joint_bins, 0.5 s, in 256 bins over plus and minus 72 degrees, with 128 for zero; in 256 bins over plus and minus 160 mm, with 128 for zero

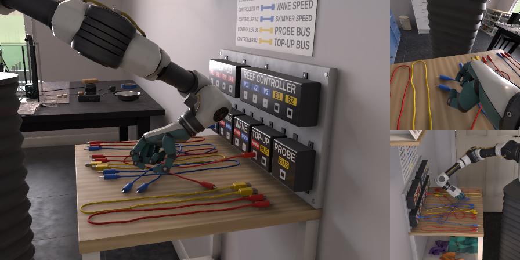R joints -19 70 79 109 -103 -98, 131 -513 34, -49 6 -87, -3 100 9, 11, tips 18 28 106, 18 66 108, 7 44 75, -10 40 66, -22 39 60. Torso joints 402. Base. Camera -626 -949 373, 89 38 -26, 39 -92 1

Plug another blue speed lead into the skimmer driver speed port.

135 117 114 119 119 117 30 128 128 128 128 128 128 128 128 128 128 128 128 128 128 128 128 128 128 128
